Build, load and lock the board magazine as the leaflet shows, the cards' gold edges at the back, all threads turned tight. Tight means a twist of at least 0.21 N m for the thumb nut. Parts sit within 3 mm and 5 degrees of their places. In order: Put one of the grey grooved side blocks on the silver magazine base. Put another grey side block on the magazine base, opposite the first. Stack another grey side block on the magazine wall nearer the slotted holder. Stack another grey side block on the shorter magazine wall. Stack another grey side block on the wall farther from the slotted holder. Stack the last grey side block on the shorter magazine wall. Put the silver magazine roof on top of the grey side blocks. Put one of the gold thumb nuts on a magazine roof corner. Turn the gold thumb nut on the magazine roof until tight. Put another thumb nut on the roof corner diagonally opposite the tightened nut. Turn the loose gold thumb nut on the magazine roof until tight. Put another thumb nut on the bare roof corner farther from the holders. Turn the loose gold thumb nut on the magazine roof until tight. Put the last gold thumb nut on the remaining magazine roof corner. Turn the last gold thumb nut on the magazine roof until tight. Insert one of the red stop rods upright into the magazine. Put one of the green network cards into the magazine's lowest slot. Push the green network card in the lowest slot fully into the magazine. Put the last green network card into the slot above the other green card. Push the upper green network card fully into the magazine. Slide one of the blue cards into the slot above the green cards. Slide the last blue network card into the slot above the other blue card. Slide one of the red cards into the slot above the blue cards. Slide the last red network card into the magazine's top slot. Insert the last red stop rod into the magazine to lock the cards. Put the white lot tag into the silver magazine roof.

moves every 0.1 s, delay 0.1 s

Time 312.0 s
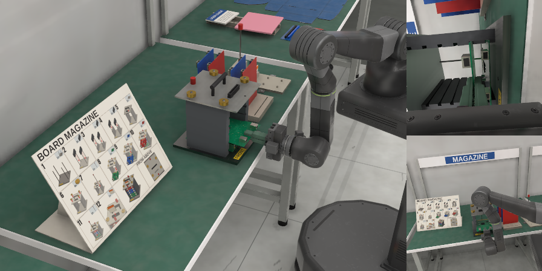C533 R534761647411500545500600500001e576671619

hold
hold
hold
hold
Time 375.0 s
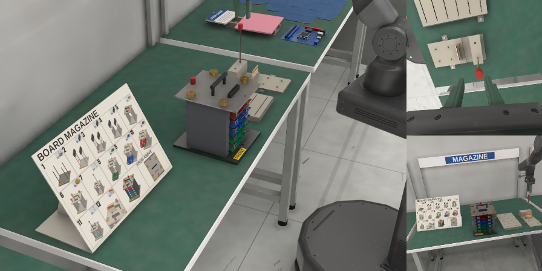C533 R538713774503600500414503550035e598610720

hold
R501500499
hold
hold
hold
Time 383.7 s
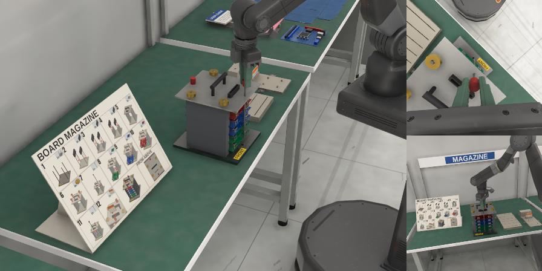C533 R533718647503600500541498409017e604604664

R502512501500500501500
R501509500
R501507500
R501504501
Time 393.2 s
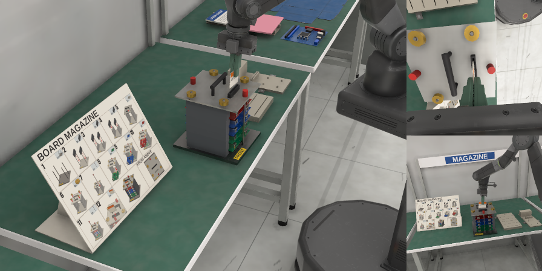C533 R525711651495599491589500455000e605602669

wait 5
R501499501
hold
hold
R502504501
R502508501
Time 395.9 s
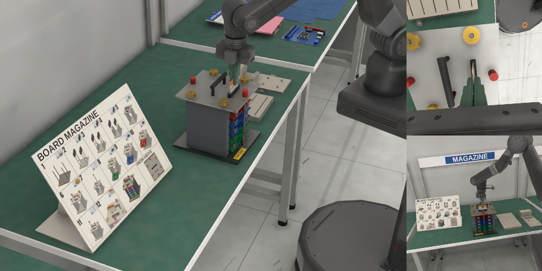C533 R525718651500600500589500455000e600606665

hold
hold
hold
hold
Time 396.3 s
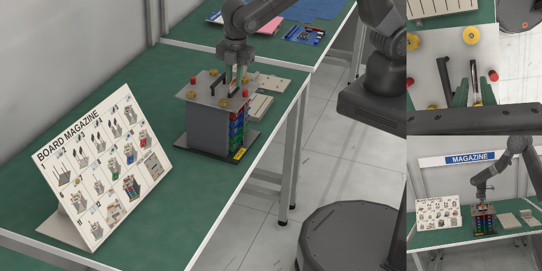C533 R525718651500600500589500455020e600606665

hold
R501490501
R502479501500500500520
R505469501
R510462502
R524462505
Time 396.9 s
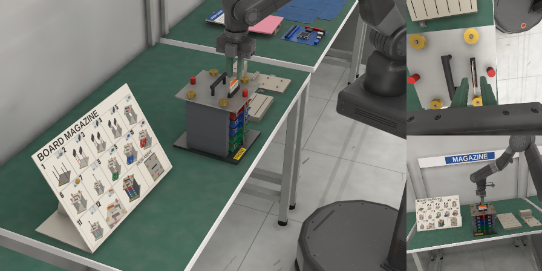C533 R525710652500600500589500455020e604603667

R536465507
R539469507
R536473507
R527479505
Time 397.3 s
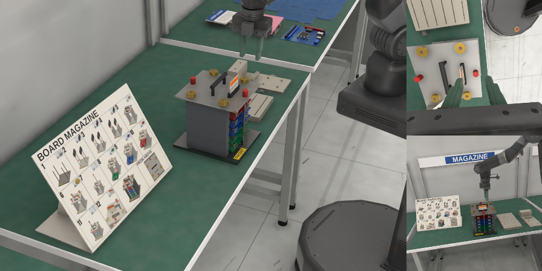C533 R538695654499600500589501455040e620595672

R518486504
R509493502
hold
hold
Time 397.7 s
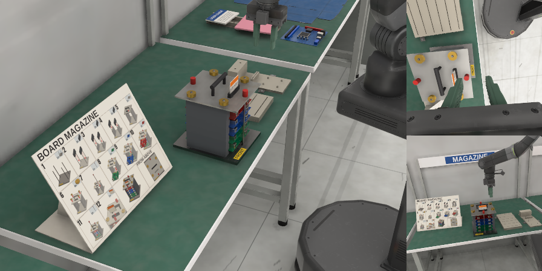C533 R547688656499600500589501455040e629591676

hold
hold
hold
hold
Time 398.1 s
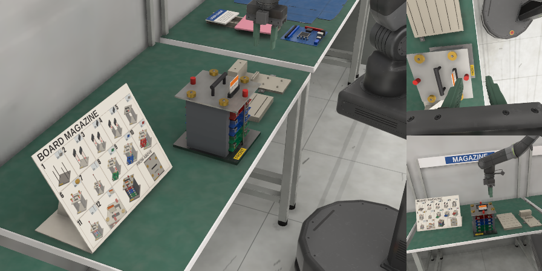C533 R547688655500600500589500455040e629592676

hold
hold
hold
hold
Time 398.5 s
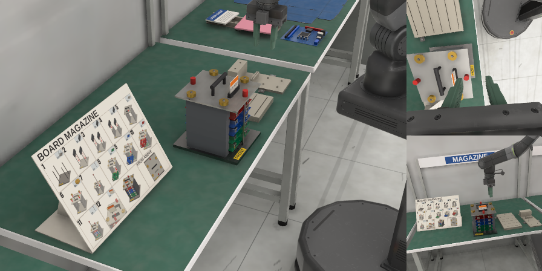C533 R547688655500600500589500455040e629592676

done
